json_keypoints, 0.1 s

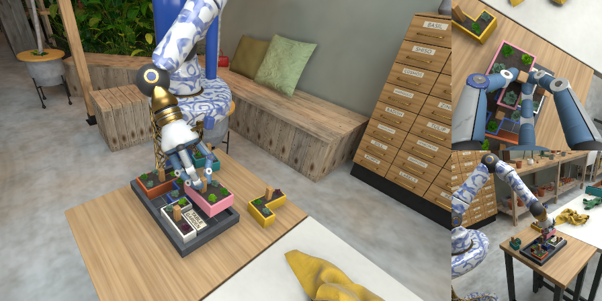R 606 -82 124, 58 26 -77, 34 -94 -6, 6, tips 0 -21 146, 6 2 146, -4 3 146. Base. Camera 1034 -193 522, -76 31 -57, 34 94 5
{"arm": {"points": [535.8, -112.6, 216.9, 601.3, -69.4, 125.2, 610.1, -93.8, 123.7], "thumb": [0.0, -21.4, 146.1], "index": [6.1, 2.4, 145.8], "middle": [-4.0, 3.0, 145.8]}, "base": [0.0, 0.0, 0.000]}

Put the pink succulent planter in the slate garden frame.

{"arm": {"points": [535.3, -113.4, 213.2, 598.6, -64.4, 121.8, 611.5, -100.1, 119.5], "thumb": [0.0, 1.2, 134.4], "index": [-20.7, -11.4, 123.2], "middle": [23.3, -13.3, 121.8]}, "base": [0.1, 0.0, 0.000]}
